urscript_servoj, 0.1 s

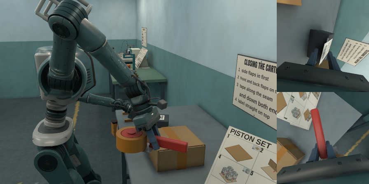R joints -13 136 -16 130 77 -35 -89, 375 -423 262, 33 -23 -92, -56 -83 0, 22. L joints -13 37 -11 103 -140 13 83, 480 277 76, 88 -29 -38, 36 -11 93, 33. Torso joints 450. Base. Camera 198 -1147 667, 15 95 -28, 99 -16 -1
servoj([-0.2197, 2.3683, -0.2838, 2.2661, 1.3506, -0.6144, -1.5519]) # right
rq_move(204) # right
servoj([-0.2294, 0.6427, -0.1934, 1.7936, -2.4497, 0.2310, 1.4426]) # left
rq_move(179) # left
set_torso([0.450])
set_base([0.000, 0.000, 0.0000])

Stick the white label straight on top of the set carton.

servoj([-0.2202, 2.3732, -0.2813, 2.2636, 1.3736, -0.6149, -1.5694]) # right
rq_move(255) # right
servoj([-0.2316, 0.6473, -0.1937, 1.7932, -2.4462, 0.2274, 1.4428]) # left
rq_move(255) # left
